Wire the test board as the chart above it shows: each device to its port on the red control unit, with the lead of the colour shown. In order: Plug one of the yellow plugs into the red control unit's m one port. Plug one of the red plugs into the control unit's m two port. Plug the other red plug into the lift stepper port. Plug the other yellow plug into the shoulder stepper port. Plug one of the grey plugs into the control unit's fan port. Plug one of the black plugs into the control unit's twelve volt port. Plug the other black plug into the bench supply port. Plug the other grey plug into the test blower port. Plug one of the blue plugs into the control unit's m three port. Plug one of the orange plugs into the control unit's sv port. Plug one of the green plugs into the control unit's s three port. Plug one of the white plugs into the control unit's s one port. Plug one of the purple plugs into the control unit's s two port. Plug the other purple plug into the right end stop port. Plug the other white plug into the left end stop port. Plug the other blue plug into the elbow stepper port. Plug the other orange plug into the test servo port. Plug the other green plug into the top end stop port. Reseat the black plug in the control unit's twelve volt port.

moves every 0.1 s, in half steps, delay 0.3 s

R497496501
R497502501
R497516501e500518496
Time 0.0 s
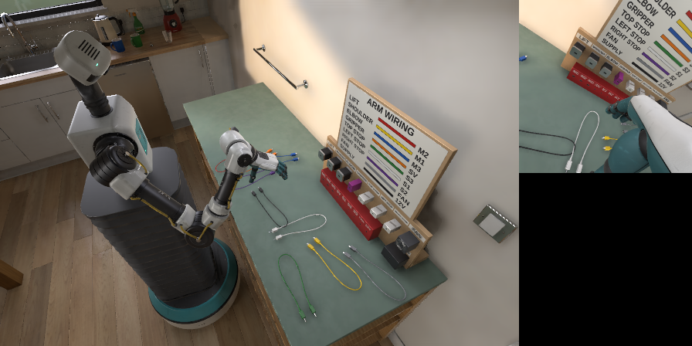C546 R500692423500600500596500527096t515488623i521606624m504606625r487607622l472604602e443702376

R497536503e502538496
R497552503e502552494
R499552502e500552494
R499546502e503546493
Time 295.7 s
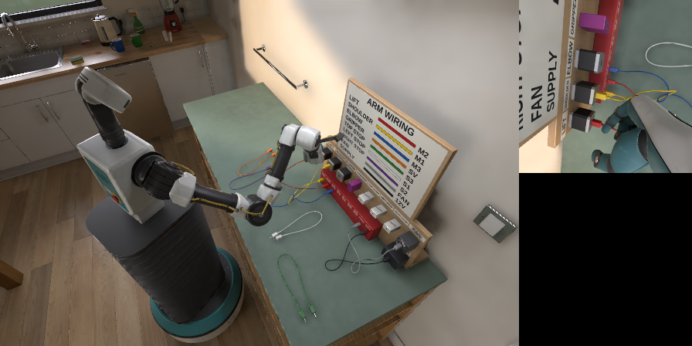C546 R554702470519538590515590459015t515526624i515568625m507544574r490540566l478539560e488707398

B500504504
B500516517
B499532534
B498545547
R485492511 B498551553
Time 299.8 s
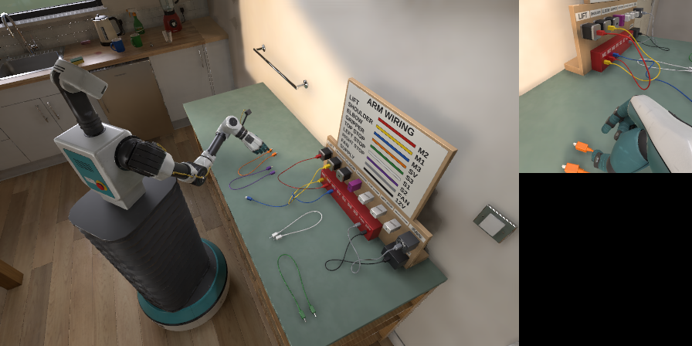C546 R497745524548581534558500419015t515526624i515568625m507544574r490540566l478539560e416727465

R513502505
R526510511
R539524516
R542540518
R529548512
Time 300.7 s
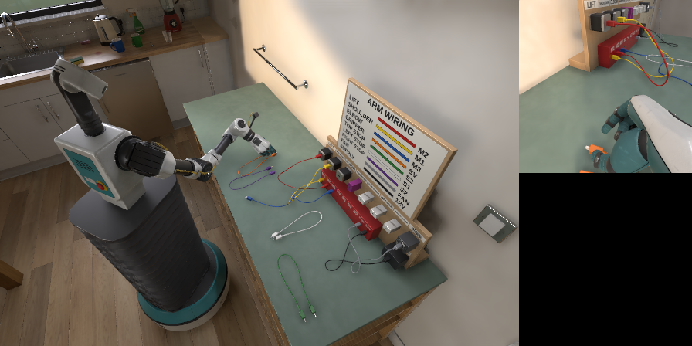C546 R507755528548581534558500418015t515526624i515568625m507544574r490540566l478539560e423723468

R500508500
R498502499
hold
hold
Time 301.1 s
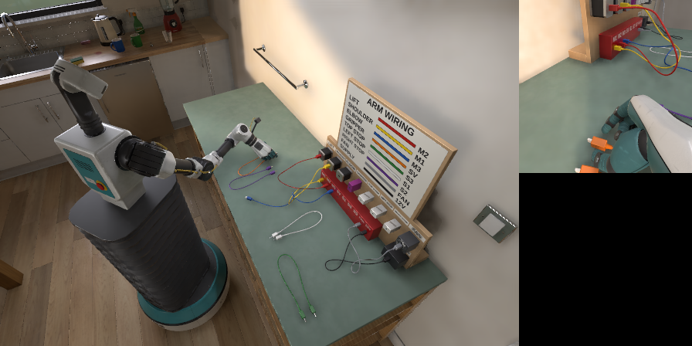C546 R507761529548581534558501418015t515526624i515568625m507544574r490540566l478539560e423722468

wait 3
R496498500
Rt500499501
Ri500501500
Rt500503499i500496499
R498498499t499499500i499499500
Rt499505500i500497500
R499498497499500497500t499503501i500498501
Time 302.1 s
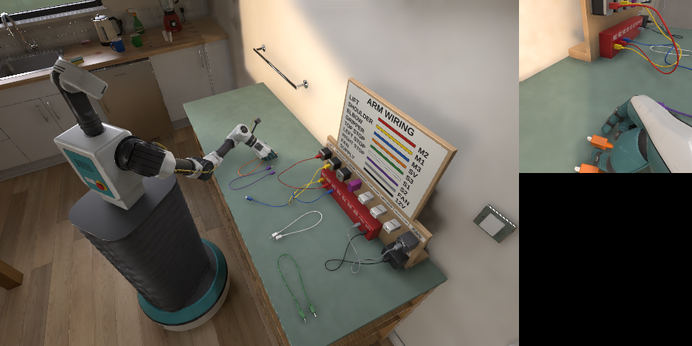C546 R507762529548581534558501418014t516527625i515569625m507544574r490540566l478539560e423722468

Rt499504500i500497500
R499500497t499505500i500496500
Rt499506499i500495500
hold
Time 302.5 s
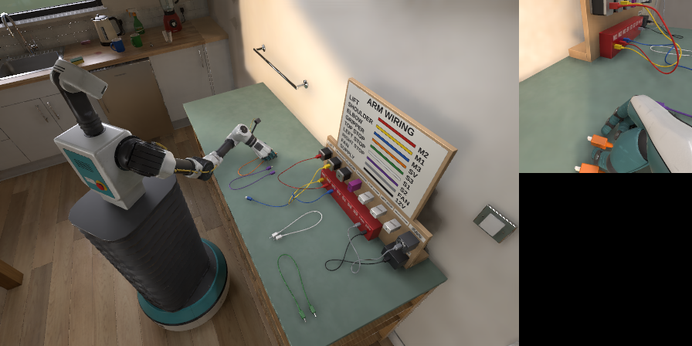C546 R507762529548581534558500418010t516529625i515565625m507544574r490540566l478539560e423723468

Rt498506499i500495500
Rt499504500i501495500
Rt499502499i500497499
Rt500513495i502486495m500500498r500500498l501500498
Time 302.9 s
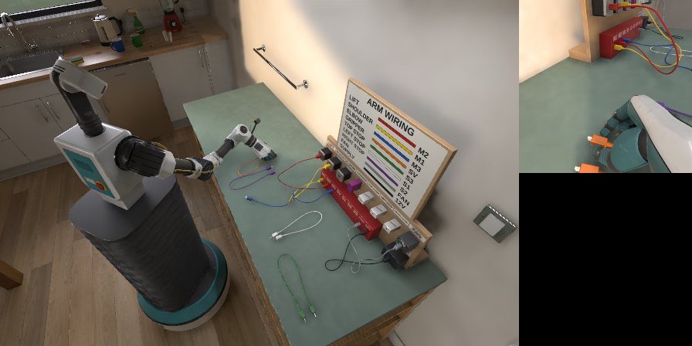C546 R507762529548581534558500418003t516534624i515561626m507544574r490540566l478539560e423723468

Rt502524490i505476489m500500497r500500497
Rt503530487i506472486l501500497
R498498499t503528487m500500497r500500497
Rt503529487i506472486m500500497r500500497l501501497
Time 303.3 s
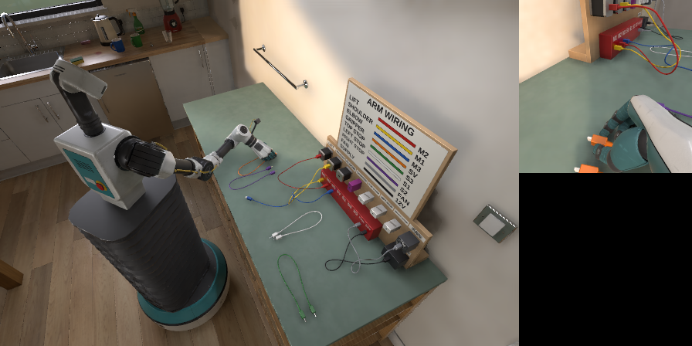C546 R507762529548581534558500418000t516536624i516558625m507544572r490540564l479539558e423723468

R498492499t502528487m500500497
R498486499m500500497r500500497l500500498
R498464499t501523490i504477489m500500497l500500498
R496442498t501515495i503484494m500500497r500501497l500500498
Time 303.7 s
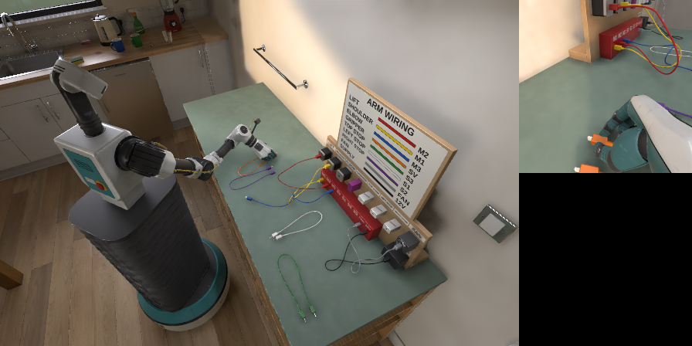C546 R507762529548581534558500418000t516537624i516558625m507544569r490540561l479539555e423723468

R493420497508492497500t501512496i502487495m500500497r500501497l500501498
R487404495513484495500m500500497
R482398492521474491500t502514495i502486495r500501498l500501499
R477398493529468488500i502486495m500501498l500501499
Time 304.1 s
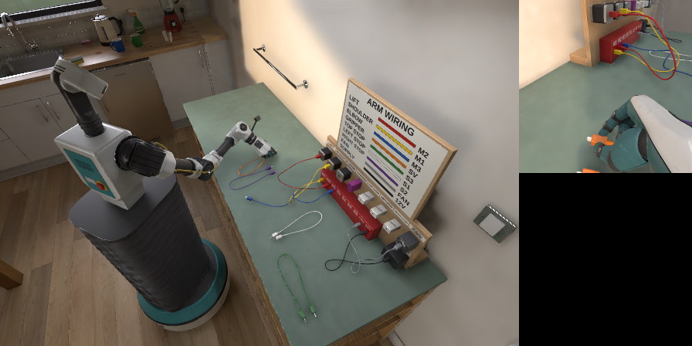C546 R507752529548580536559501420000t516536624i517558625m507544565r490541558l479540553e423723467

R474402489534462486500t502517494i502482493r500502499
R472400490539458486500t502513496i501486495l500501499
R472406490539454484500
R472410490539454484500t502514495
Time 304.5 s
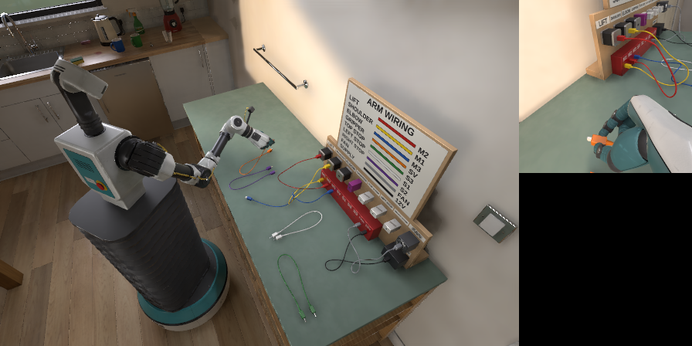C546 R503734529544570557573508433001t516536624i517559625m507545563r490541556l478541551e419731458

R471416492541454485500t502517493i503482493
R470424494541454485500t502521492i504479492
R470434494541452485500t502523490i504476489
R473440493539454484500t503526489i504474487
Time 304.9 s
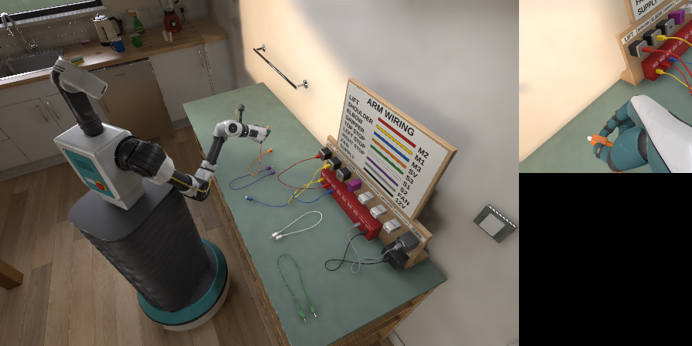C546 R497714528528546584592513462001t516536624i516559625m507545562r490543556l478542551e421736443

R476440494534460486500t504528487i501471485
R480436496528468490500t506528487
R487424499518480494500i504472486
R493412501508490497500t507527488i505474487
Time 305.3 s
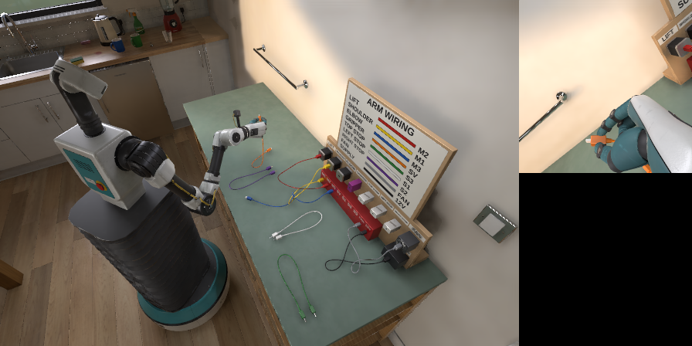C546 R491700528502519598600508497000t514537624i518558625m507545562r490543556l478542551e431737424

R497404503t506519492i503481492
R499402502t504513496i502488496r499501499
R498398499t501513496
R498400499
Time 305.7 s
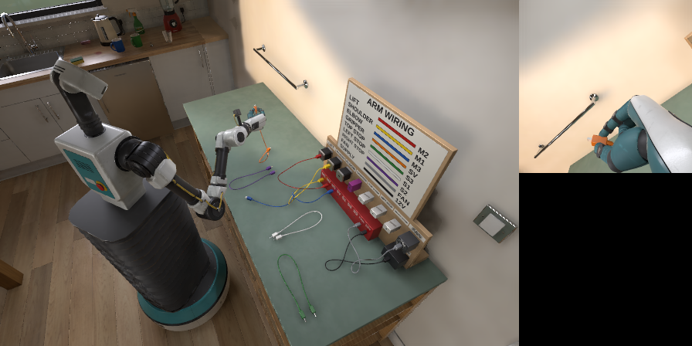C546 R488684527490508599599503510000t517536624i516558625m507545562r490543556l478542551e442731424

R498400499
R498404499500500500500
R496406498
R496408500
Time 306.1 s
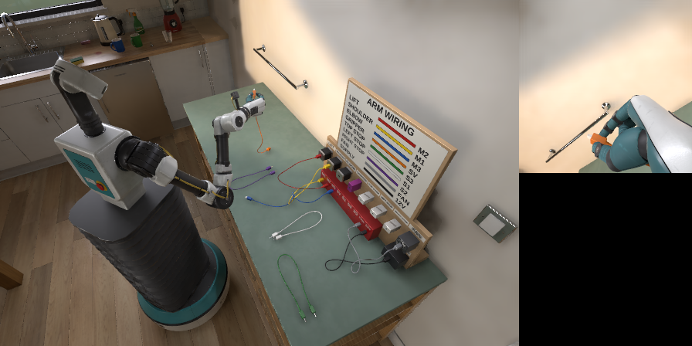C546 R489664528490508599599503510001t518536624i516558625m507545562r490543555l478542550e450724435

R496410500
R496410500
R496412498t499513495i502487495
R496418498
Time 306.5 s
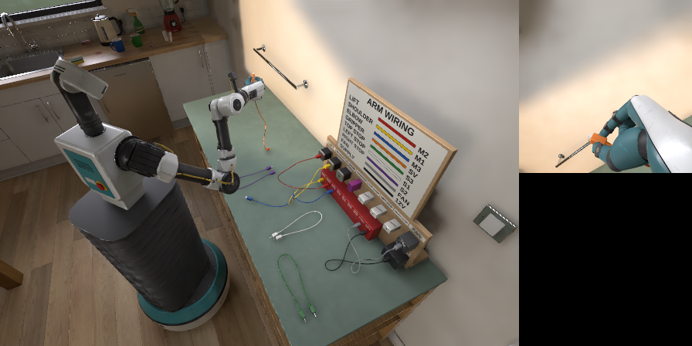C546 R489646528489508599599504510001t518536624i516558625m507545562r490543555l478542550e456713448

R496438498
R496456498
R496476498
hold
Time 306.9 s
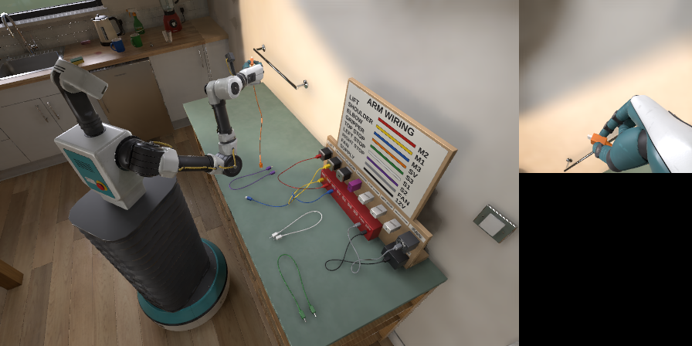C546 R489629528489508599599503510001t517536624i516558625m507545562r490543555l478542550e458702460

hold
hold
hold
hold
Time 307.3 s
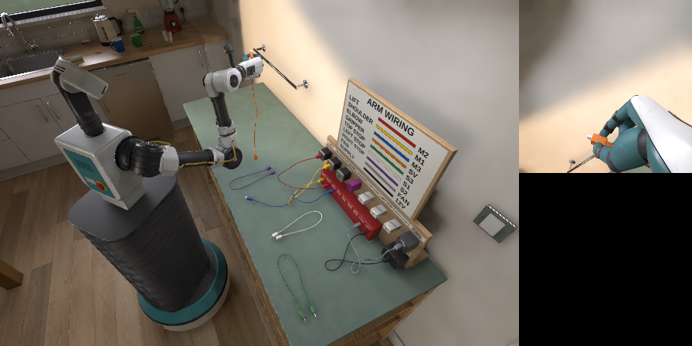C546 R489625527489508599599504510001t517536624i516558625m507545562r490543555l478542550e458700462

hold
hold
hold
hold
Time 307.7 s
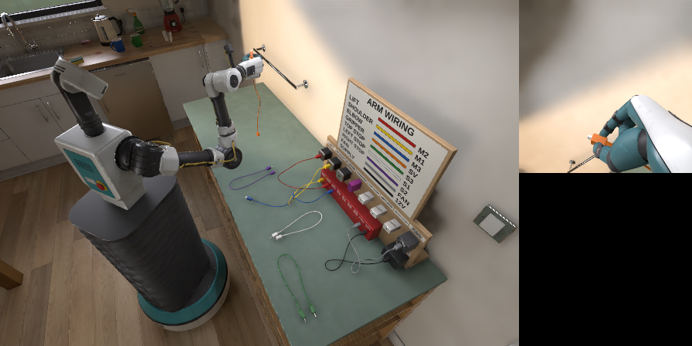C546 R489625527489508599599504510001t517536624i516558625m507545562r490543555l478542550e458700462

R487496495
R474496489
R454496481
R437496474
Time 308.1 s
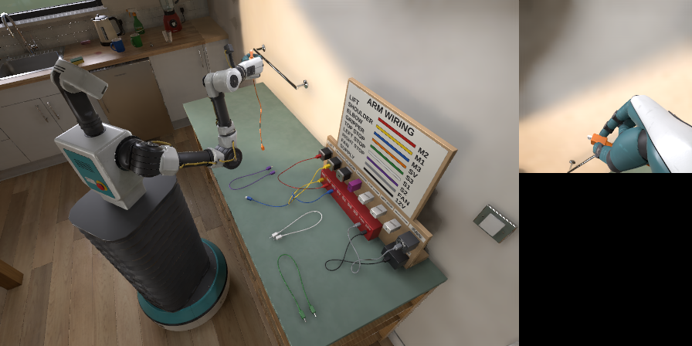C546 R489625527489508599599504510001t517536624i516558625m507545562r490543555l478542550e458700463

R428496470t500514495i503485494
R430496470t500517494i503482493r500500501
R448496478t501520492i504479491
R467496486t501523490i504477489
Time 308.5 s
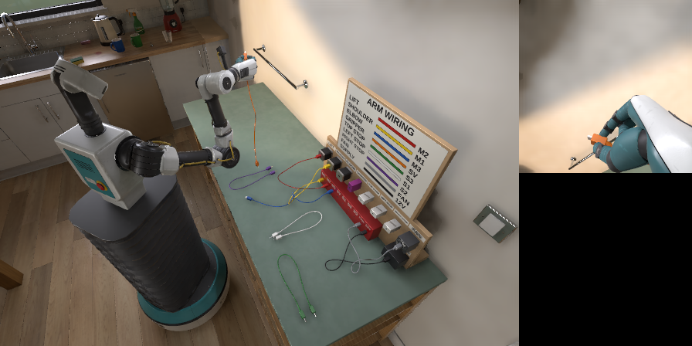C546 R479625523490508599599503510001t517536624i516558625m507545562r490543555l478542550e451702469

Rt502526489i505474488
R493496497t501519493i503481492r500500499
Rt500512496i501487495
hold
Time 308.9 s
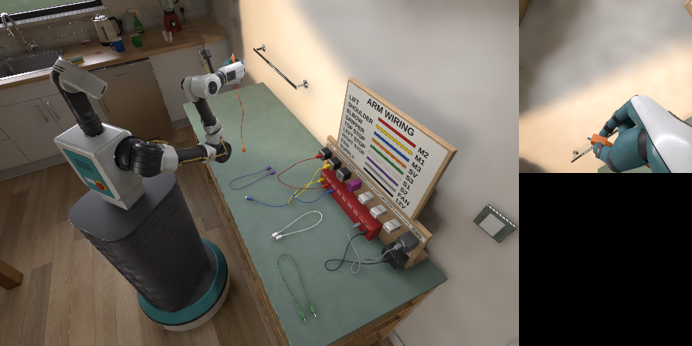C546 R470625519490508599599503510000t516536624i517558625m507545562r490543556l478542551e445701475

Rt501513496
Rt502513496
hold
R494496500
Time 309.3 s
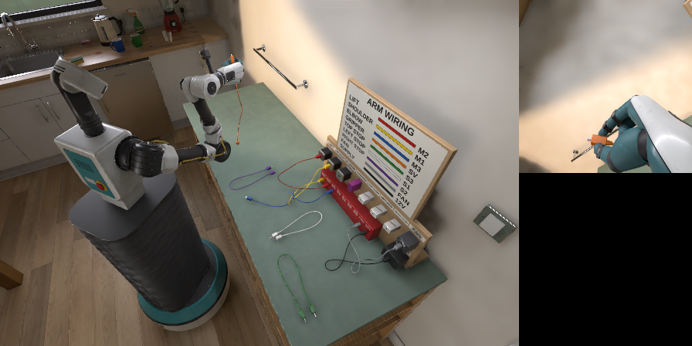C546 R470625519490508599599503510001t515536624i517558625m507545562r490543555l478542550e445701475

hold
hold
R496496500
hold
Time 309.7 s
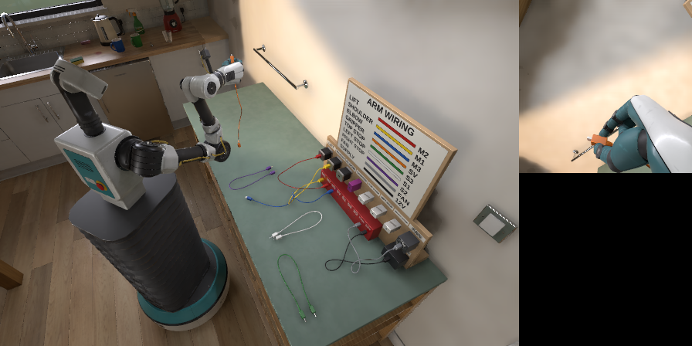C546 R470625519489508599599504510001t516535624i516558625m507545562r490543555l478542550e444701476

hold
hold
Rt503514495 B499496495
B498488486
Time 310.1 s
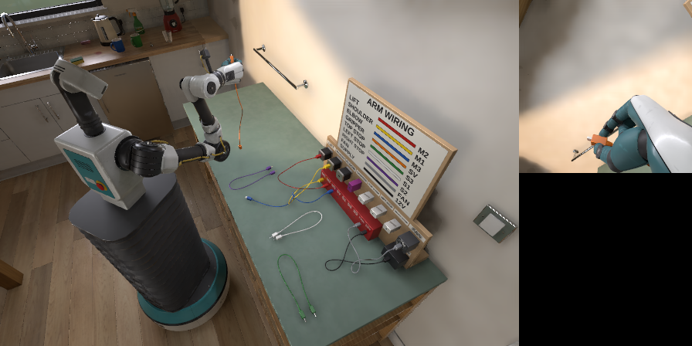C546 R470625520489508599599503510001t516535624i516558625m507545562r490543555l478542550e444701476

B496480475
B494472466
B492465459
B491460452
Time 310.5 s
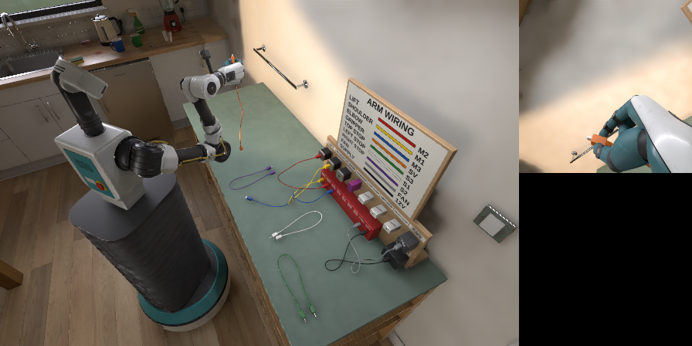C546 R474625515492508599600503507001t517536624i516558625m507545562r490543555l478542550e450701469

B491457448
B490455445
B489455445
B489455446
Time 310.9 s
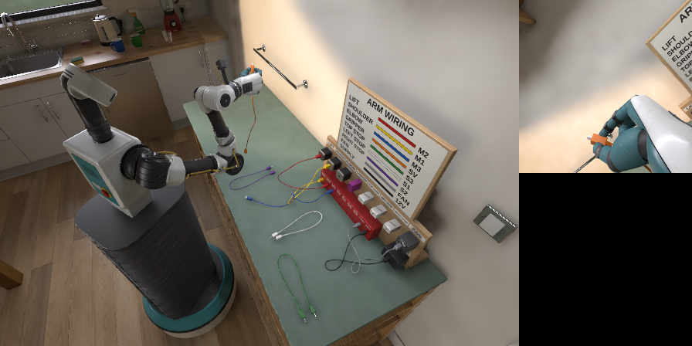C546 R497625488506508600600504494001t517536624i516558625m507545562r490543555l478542550e467701444

B491458449
B492463455
B493469462
B495476471
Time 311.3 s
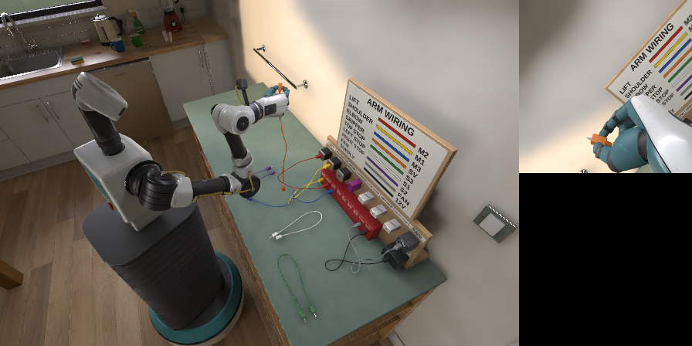C546 R518625451521508597598504478001t517536624i516558625m507545562r490543555l478542550e481701414

B497485481
B499493492
hold
hold
